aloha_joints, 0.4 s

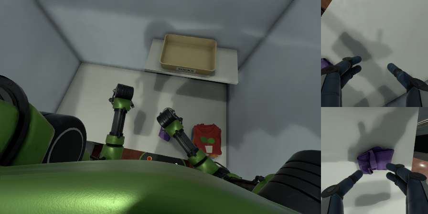R joints -47 -8 101 -24 -72 -130, 344 22 101, -14 0 -99, -99 -1 14, 50, tips 0 -34 146, 12 33 147, -12 33 147. L joints 3 -14 117 -26 -72 -139, 422 283 171, 0 0 -100, 74 67 0, 56, tips 0 37 146, 12 -36 147, -12 -36 147. Torso joints 765. Base. Camera 90 12 967, 39 7 -92, 19 -98 0
[0.047, -0.243, 2.043, -0.446, -1.255, -2.434, 0.45, 0.000, 0.037, 0.146, 0.012, -0.036, 0.147, -0.012, -0.036, 0.147, -0.825, -0.138, 1.765, -0.423, -1.251, -2.266, 0.40, 0.000, -0.034, 0.146, 0.012, 0.033, 0.147, -0.012, 0.033, 0.147, 0.765, 0.000, 0.000, 0.000]

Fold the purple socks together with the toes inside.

[0.047, -0.244, 2.044, -0.446, -1.255, -2.434, 0.44, 0.000, 0.038, 0.146, 0.012, -0.036, 0.147, -0.012, -0.036, 0.147, -0.720, -0.038, 1.655, -0.262, -1.325, -2.402, 0.40, 0.000, -0.034, 0.146, 0.012, 0.033, 0.147, -0.012, 0.033, 0.147, 0.765, 0.000, 0.000, 0.000]
